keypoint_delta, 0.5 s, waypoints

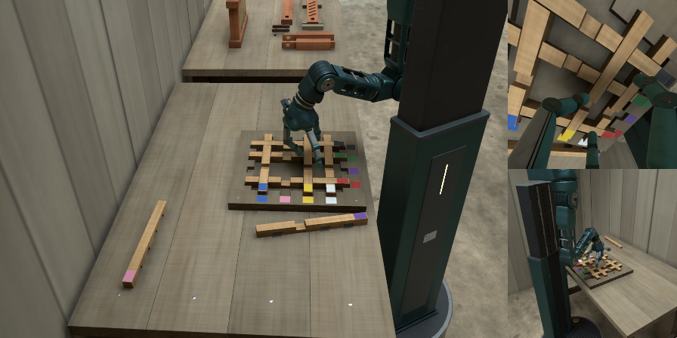R 116 830 1199, 12 99 -1, 99 -12 -8, 95, tips 0 -14 152, 66 38 153, -66 38 153. Base. Camera 890, -2 60 80, 100 4 0

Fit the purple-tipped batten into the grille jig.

R498476501499503498508498497t500500500i501500500m500500500 B500500500
